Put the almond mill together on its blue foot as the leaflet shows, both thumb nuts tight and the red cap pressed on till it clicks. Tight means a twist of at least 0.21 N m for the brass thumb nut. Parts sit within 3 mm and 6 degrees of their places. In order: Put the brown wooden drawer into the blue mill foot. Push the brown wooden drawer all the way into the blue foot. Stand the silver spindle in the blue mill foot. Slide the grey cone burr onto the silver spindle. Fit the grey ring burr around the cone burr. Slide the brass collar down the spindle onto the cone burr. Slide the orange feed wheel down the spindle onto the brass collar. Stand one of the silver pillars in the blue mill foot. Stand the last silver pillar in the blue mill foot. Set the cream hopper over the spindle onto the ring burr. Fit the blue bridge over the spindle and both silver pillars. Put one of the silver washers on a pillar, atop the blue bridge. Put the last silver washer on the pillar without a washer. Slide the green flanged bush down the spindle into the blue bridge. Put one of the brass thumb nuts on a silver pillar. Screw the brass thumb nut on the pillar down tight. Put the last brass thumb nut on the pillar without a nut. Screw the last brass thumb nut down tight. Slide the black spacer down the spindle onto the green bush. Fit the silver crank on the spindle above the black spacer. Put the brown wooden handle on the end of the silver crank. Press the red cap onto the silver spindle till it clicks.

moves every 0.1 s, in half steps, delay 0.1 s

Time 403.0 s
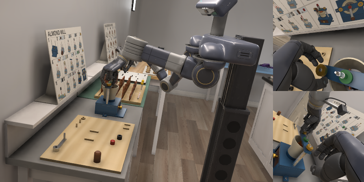C517 R495586628473585455461447425020t515530624i521564625m504564625r488565622l472567609e570604647 L478595574500600500583500555030t515476624i524431625m506432625r490459566l479461560e506537511

Lt500496500i500504500m500504500
Lt500502500i500504500m500505500
Li500504500m500504500
Li500499500m500505500
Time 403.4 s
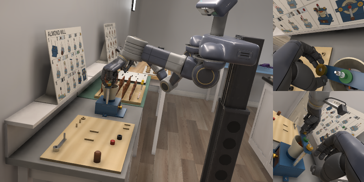C517 R495586628473585455461447425020t515530624i521564625m504564625r488565622l472567609e570604647 L478595574500600500583500555024t515475624i524435625m506437625r490459566l479461560e506537511

Lt500494499i499502499m500502499
Lt501481496i499507498m500507497r500500497l500500498
Lt502475493i498511497m500509495
Lt502478493r500500497l501500497
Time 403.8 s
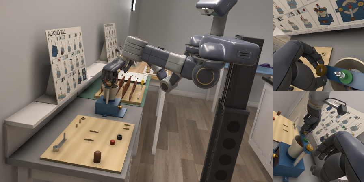C517 R495586628473585455461447425020t515530624i521564625m504564625r488565622l472567609e570604647 L478595574500600500583500555020t515473624i524437625m506439625r490459564l479461558e506537511

Lt502478493i498512496m499511495r500500497
Ll501499497
Lr499500497
Lr499500497l500500498
Ll500500498
L502500498500510500500r500499497l500500498
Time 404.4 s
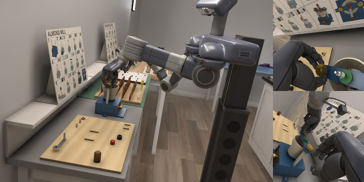C517 R495586628473585455461447425020t515530624i521564625m504564625r488565622l472567609e570604647 L478595574500600500584500555020t515472624i523437625m506439625r490460560l479460554e506537511

L502500498500526500500
L502498498500538500500m500510496r500499498l500499498
L502500498500542500500
L502500498500540500500e497490460
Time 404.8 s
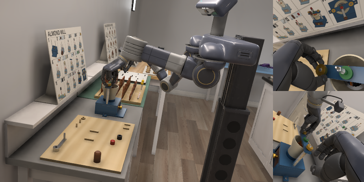C517 R495586628473585455461447425020t515530624i521564625m504564625r488565622l472567609e570604647 L478595574500600500593500536020t516472624i523437625m506439625r490459557l478459552e505537504

L502500498502540500500t501478493r500499499l500499499
L502500498500542500500t500478493
L502500498500542500500r500498499
L502500498502540500500
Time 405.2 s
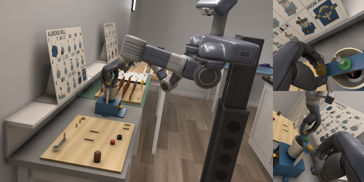C517 R495586628473585455461447425020t515530624i521564625m504564625r488565622l472567609e570604647 L478595574500600500600500505020t516472624i523437625m506439625r490458556l478458551e505536496

L502500498502540500500t500475491i498513496m500511495e501500460
L502500498500540500500t500476492i498512496
L502500498500542500500t500475491i498513496
L502500498500542500500t501472490i498515495m499513495
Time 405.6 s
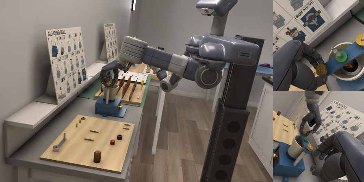C517 R495586628473585455461447425020t515530624i521564625m504564625r488565622l472567609e570604647 L478595574500600500597500475020t516472624i523437625m507439625r490457556l478458551e505537487

L504500498500540500500t501469488i498517494m499514494
L504500498502540500500e504510468
L504500498502542500500m499514493
L504500498500542500500t500470488
